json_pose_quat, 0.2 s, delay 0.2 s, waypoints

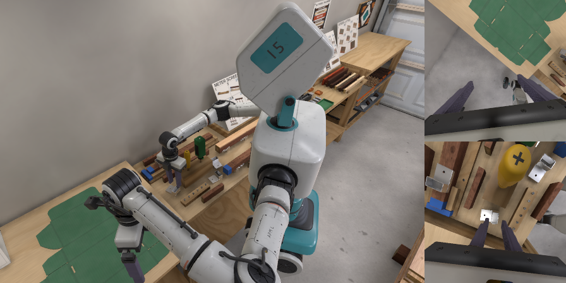R 497 1 81, -1 0 -100, -98 21 1, 36. L 346 455 358, 0 0 -100, 33 -94 0, 128. Base. Camera 63 718 1020, 25 -72 -64, -95 -32 -1
{"right": {"position": [0.497, 0.001, 0.081], "rotation": [0.002, 0.628, -0.778, -0.001], "gripper": 0.036}, "left": {"position": [0.346, 0.455, 0.358], "rotation": [0.001, -0.986, -0.169, -0.001], "gripper": 0.128}, "base": [0.000, 0.000, 0.000]}

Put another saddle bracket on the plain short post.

{"right": {"position": [0.497, 0.002, 0.035], "rotation": [0.000, 0.626, -0.780, -0.001]}, "left": {"position": [0.346, 0.455, 0.359]}}
